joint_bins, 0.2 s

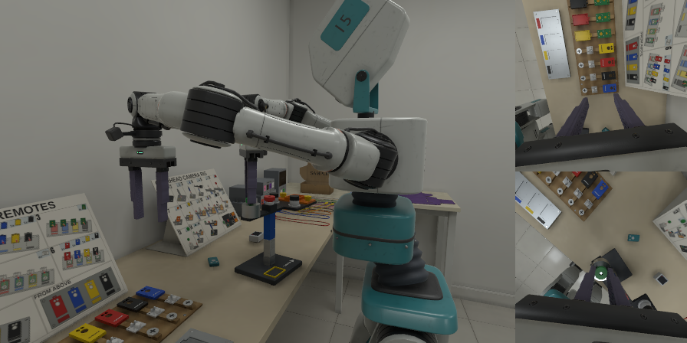R joints 114 -2 -92 86 -65 89 53, 366 90 249, 0 0 -100, 56 -83 0, 27. L joints 111 46 -101 78 -77 97 123, 530 310 237, 0 0 -100, 100 3 0, 60. Torso joints 355. Base. Camera 13 863 429, 39 -91 -12, -92 -39 0

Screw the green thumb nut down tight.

137 128 118 129 138 119 206 0 128 128 128 128 128 128 128 120 128 128 128 128
